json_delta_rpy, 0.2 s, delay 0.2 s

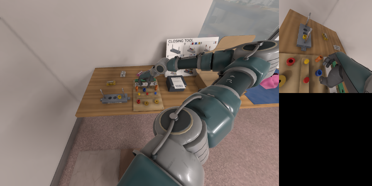R 345 -495 71, 0 0 -100, 100 8 0, 37, tips 15 21 125, 24 73 125, 6 73 126, -10 40 66, -22 39 60. Base. Head -54 50. Camera 79 -92 570, 39 -50 -77, -80 -59 -2

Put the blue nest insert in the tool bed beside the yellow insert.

{"arm": {"position": {"x": -0.5, "y": -0.2, "z": -15.3}, "rotation": {"roll": 0.0, "pitch": 0.2, "yaw": 0.0}, "grip": 0.31, "ring": {"ring_x": 0.0, "ring_y": 0.1, "ring_z": -1.3}}}
